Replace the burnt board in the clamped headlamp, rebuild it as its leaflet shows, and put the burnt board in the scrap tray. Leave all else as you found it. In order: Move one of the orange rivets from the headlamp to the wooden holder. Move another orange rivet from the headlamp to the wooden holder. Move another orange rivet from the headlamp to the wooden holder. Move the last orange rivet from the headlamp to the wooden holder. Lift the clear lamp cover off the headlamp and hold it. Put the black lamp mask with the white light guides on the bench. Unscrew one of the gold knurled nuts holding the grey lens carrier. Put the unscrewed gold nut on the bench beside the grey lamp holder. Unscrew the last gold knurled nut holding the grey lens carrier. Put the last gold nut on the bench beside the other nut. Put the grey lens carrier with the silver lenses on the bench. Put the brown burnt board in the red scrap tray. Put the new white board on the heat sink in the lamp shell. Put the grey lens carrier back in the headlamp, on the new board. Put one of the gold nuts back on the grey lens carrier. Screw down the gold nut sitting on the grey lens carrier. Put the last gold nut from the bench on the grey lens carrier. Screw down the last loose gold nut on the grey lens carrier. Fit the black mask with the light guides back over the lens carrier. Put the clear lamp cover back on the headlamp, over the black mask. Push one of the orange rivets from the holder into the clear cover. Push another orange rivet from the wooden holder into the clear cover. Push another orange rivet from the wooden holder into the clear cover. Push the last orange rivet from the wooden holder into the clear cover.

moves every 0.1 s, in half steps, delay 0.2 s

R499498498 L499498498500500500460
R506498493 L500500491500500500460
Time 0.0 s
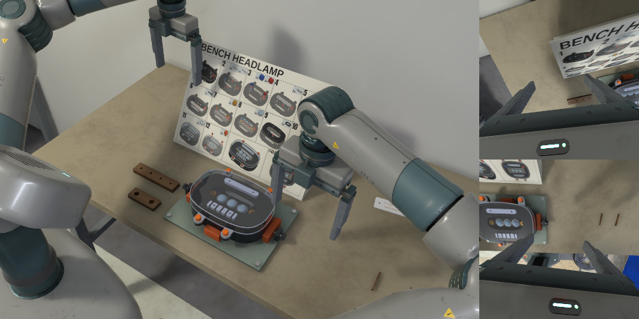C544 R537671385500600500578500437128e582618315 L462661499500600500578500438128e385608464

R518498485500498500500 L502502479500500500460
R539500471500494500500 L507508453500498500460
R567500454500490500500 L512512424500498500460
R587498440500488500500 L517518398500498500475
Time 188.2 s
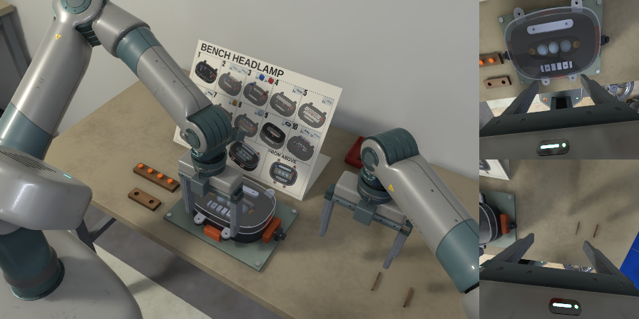C544 R563683375500600500584500446128e588632296 L489691398500600500584500446109e427594448

hold
hold
hold
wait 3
L497498497
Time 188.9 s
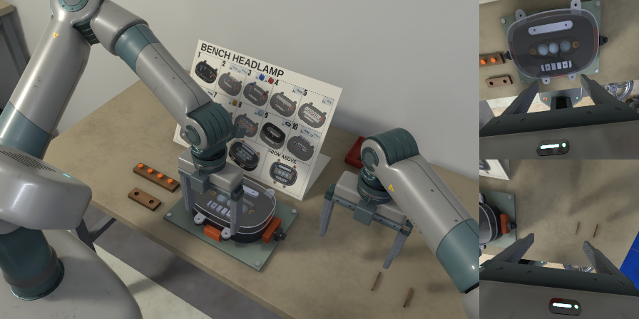C544 R563683375500600500584500446128e589632296 L489690398500600500584500446109e427592448

hold
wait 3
L496486502501500497460
L495474502501500497460
L484454514500500500460
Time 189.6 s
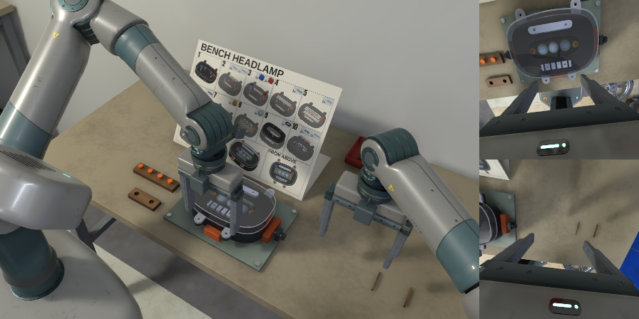C544 R563683375500600500584500446128e588632296 L489690398500600500584500446109e427592448

L469446529500500500460
L447462557500500500460
L426488578500500500489
L411510594e385534552
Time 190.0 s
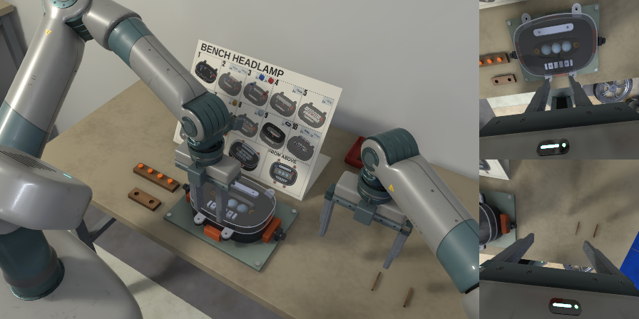C544 R563683375500600500584501446128e589632296 L487684400500600500584500446034e422590448

L407518600e377540549
L407522600e375544544
L406522598
L406522598
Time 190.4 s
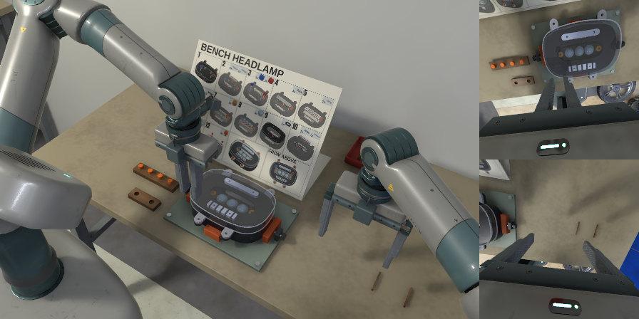C544 R563683376500600500584500446128e588632296 L475684414501600500584499446023e403594456

L406522598
L407522600
L406522598e378558507
L408522597e384558500
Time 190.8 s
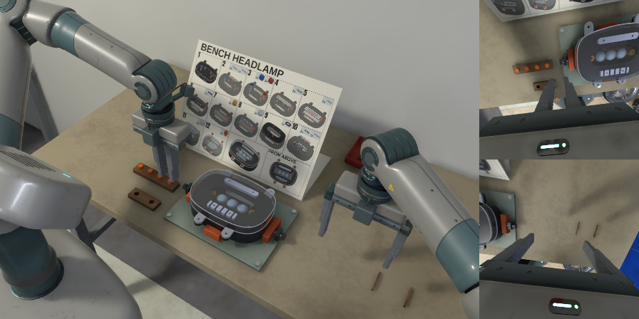C544 R563683375500600500584501446128e588632296 L460687430501600499584499446023e382603462

L413524593e393556496
L429532576e415552497
L447542557
L467552533
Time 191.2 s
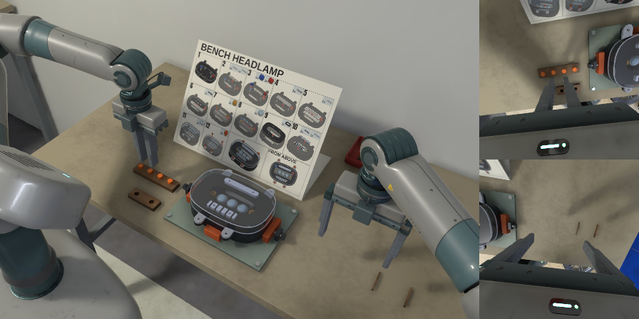C544 R563683375500600500584500446128e588632296 L446691444501600499584499446023e361614463

L483558516
L494554505
R499498498 L497544499
L499526498
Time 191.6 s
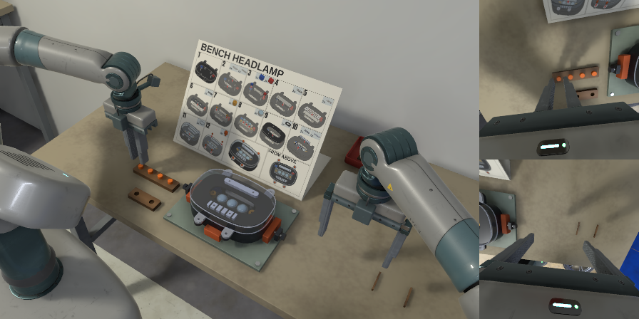C544 R563683376500600500584500446128e588632296 L438699454500600499584499446023e353621463

L499512498
hold
hold
hold
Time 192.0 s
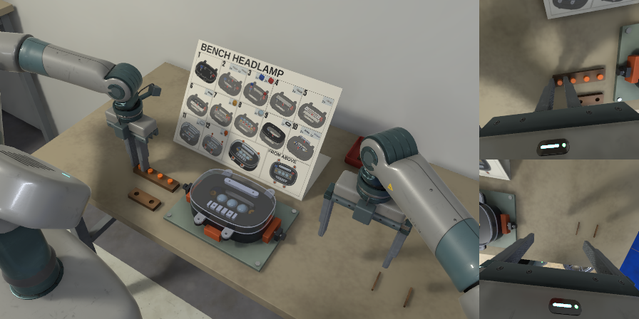C544 R563683376500600500584500446128e588632296 L437705454500600500584500446023e354623464

hold
hold
L502498499
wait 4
L499498498500500500477
hold
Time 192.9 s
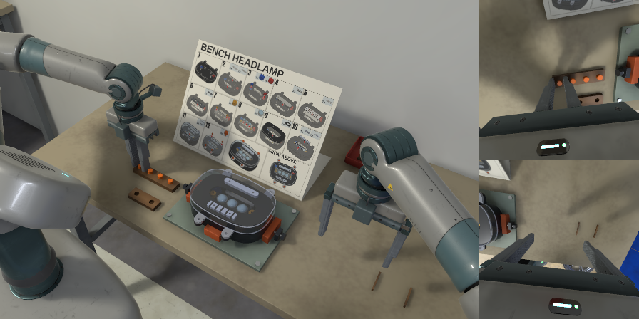C544 R563683376500600500584500446128e588632296 L438705454500600500584500446023e354623464

hold
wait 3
L499486498
L501468497
L507440497
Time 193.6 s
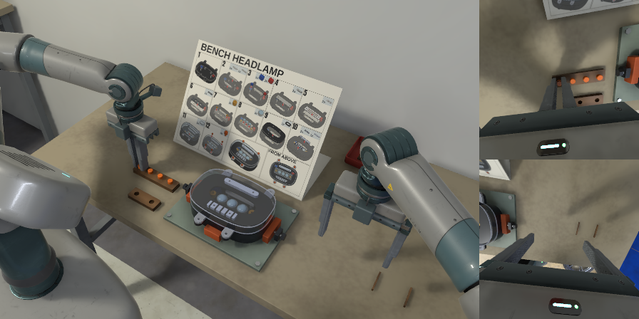C544 R563683376500600500584500446128e588632296 L438705454500600500584500446012e354623464

L519420493e518456492
L551418486e554442497
L585424479e591434502
L611436473e623436505
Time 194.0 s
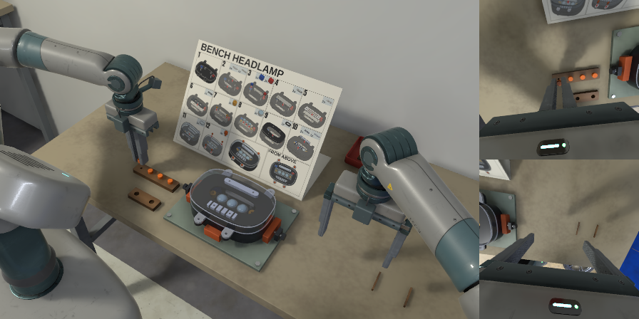C544 R563683376500600500584500446128e588632296 L438700454500600500584500446012e355620463

L625444471e631440502
L629448470e634446496
L628450468
L628450468
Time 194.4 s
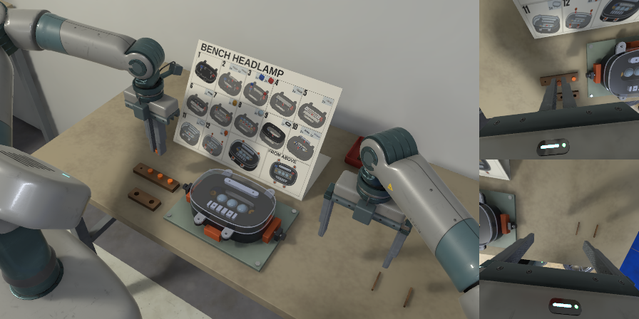C544 R563683376500600500584500446128e588632296 L452688451499600500584500446012e371609463

L628450468
L631450469e629468474
L625458471e625472469
L605492474e606492478
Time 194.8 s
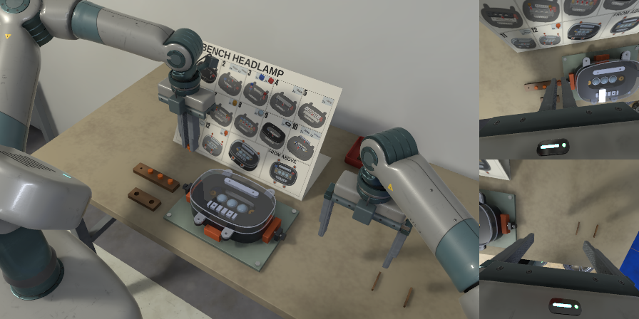C544 R563683375500600500584500446128e588632296 L476678446499600500584500446012e393602461

L579534479e584514492
L543572489
L518590496
L504582498
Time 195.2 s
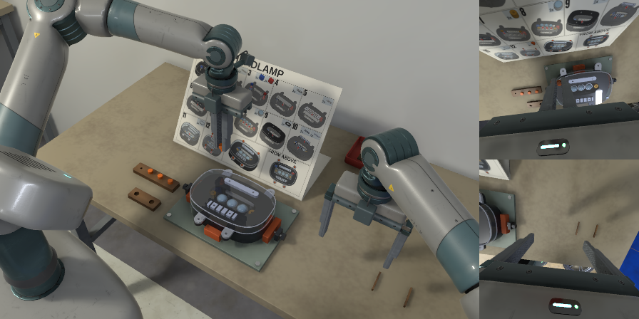C544 R563683375500600500584500446128e588632296 L495676441499600500584500446012e412599457

L497562499
L497534499
hold
hold
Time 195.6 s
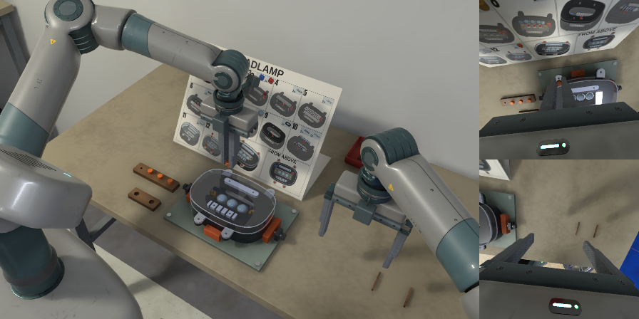C544 R563683376500600500584500446128e588632296 L498689441500600500584500446012e416605460

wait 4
L496500500
hold
hold
L498498501
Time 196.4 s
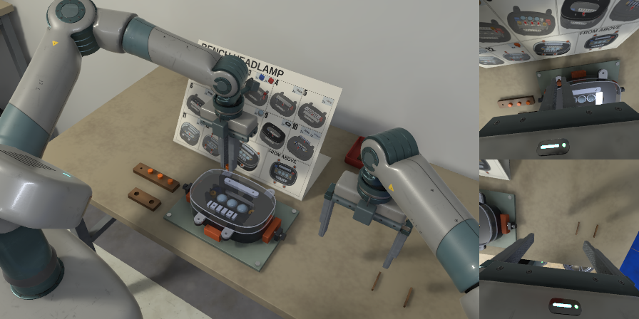C544 R563683375500600500584500446128e589632296 L497691441500600500584500446012e416606460

hold
hold
L497498499
hold
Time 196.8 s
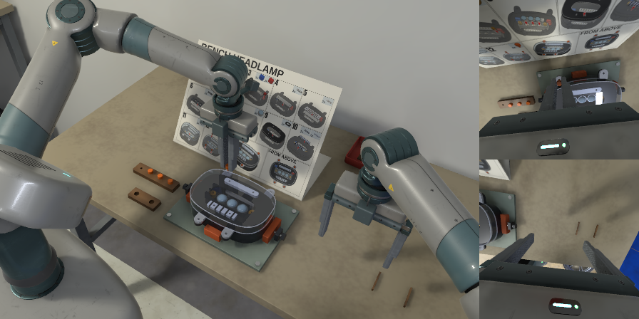C544 R563683375500600500584500446128e588632296 L497692441500600500584500446012e416606461

L497502497
L497506499
L497512499
L497516499
L497514499
L497510499
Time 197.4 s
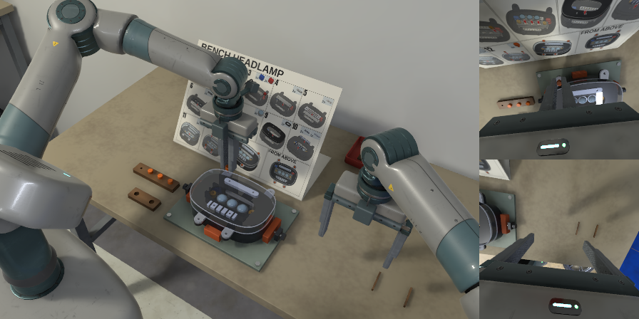C544 R563683375500600500584500446128e588632296 L497692441500600500584500446012e416607461

hold
hold
hold
L497504499
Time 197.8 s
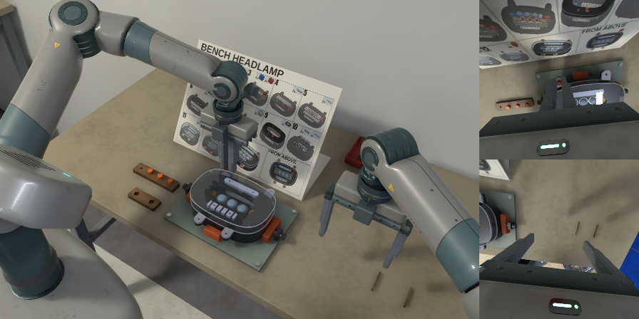C544 R563683375500600500584500446128e588632296 L497695441500600500584500446012e416608461

L497508499e505500498
L497514499e506504499
L497516499
L497518499
L497516499500500500500
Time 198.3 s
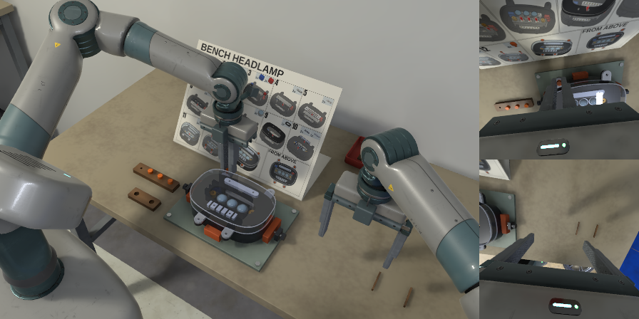C544 R563683375500600500584500446128e588632296 L497695441500600500584500446012e417608461

L497510499
L497502499
L497496499
L497492499
hold
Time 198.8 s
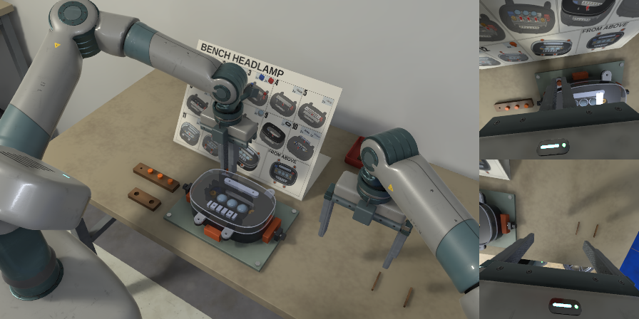C544 R563683375500600500584500446128e588632296 L497696441500600500584500446012e417608461

hold
hold
L497492499502500499511
hold
hold
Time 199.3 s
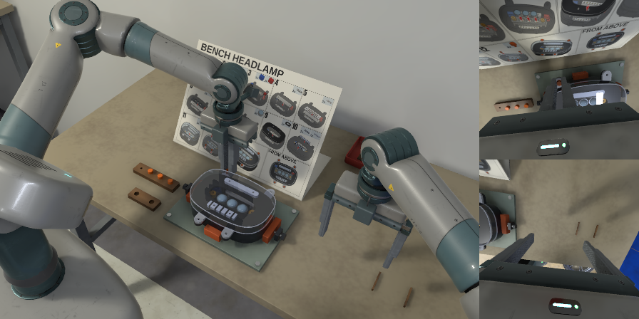C544 R563683375500600500584500446128e588632296 L497696441500600500584500446012e417608461

hold
hold
hold
L497492499
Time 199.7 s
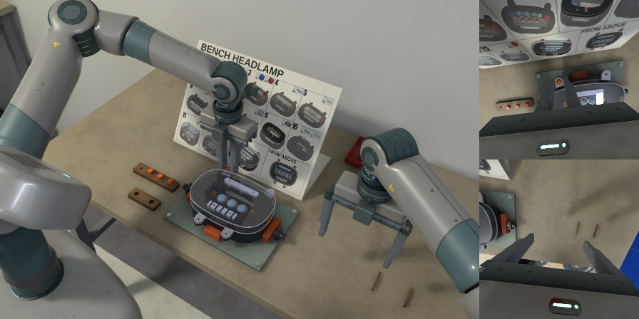C544 R563683375500600500584500446128e588632296 L497695441500600501584500446023e417607461

L497478499
L496452500
L494424501
L471422504e464468492
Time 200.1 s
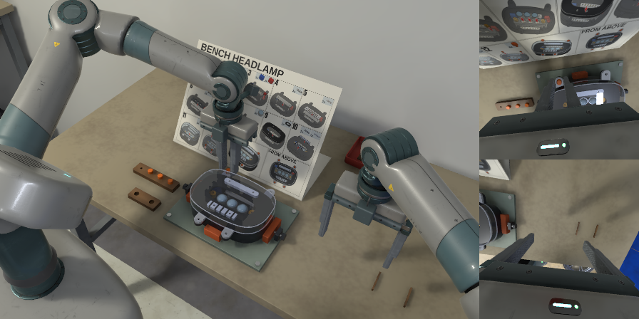C544 R563683375500600500584500446128e588632296 L497694441500600501584500446023e416607460

L432446511e431476503
L393482516e399494515
L369510521e378510523
L361526522e370524524
